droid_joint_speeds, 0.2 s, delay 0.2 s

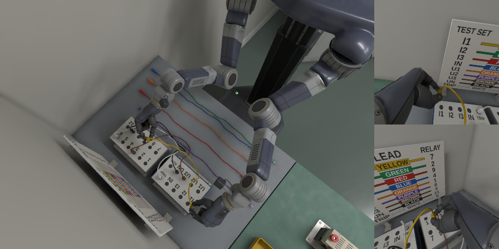R joints -25 52 31 81 -19 -71 45, 700 -138 201, 46 49 -74, 74 -67 2, 0, tips 16 38 124, 16 58 126, 6 45 63, -10 43 56, -22 42 51. L joints -13 71 47 51 -9 -67 11, 770 160 202, 25 -62 -74, -93 -37 0, 0, tips 15 -37 124, 16 -57 126, 6 -45 63, -10 -43 56, -22 -42 51. Torso joints 614. Base. Camera 765 182 1082, -22 -26 -94, -68 73 -5

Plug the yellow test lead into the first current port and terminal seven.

[0.00, 0.00, 0.00, -0.01, 0.00, 0.00, 0.00, 0.99, 0.000, 0.000, 0.000, 0.000, 0.000, 0.000, 0.000, 0.000, 0.000, 0.000, 0.000, 0.000, 0.000, 0.000, 0.000, 0.01, 0.01, 0.00, -0.01, 0.00, 0.00, 0.00, 1.00, -0.007, 0.033, 0.020, -0.011, -0.035, 0.022, 0.000, 0.000, -0.005, 0.000, 0.000, 0.000, -0.002, -0.005, -0.002, 0.000, 0.000, 0.000, 0.00]
